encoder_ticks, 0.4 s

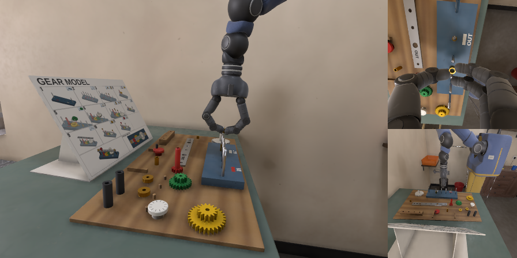R joints -2 124 -23 127 -51 13 -51, 460 -628 122, 1 -1 -100, -100 7 -1, 3, tips 0 -15 159, 15 13 161, -15 8 159. Torso joints 603. Base. Camera 543 -32 272, 3 -97 -24, -100 -4 6
2031,3461,1791,3488,1468,2199,1471,3,0,-15,159,15,13,161,-15,8,159,603,0,0,2048

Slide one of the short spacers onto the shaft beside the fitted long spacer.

2025,3454,1791,3487,1468,2194,1479,1,0,-13,157,15,9,159,-15,8,159,603,0,0,2048
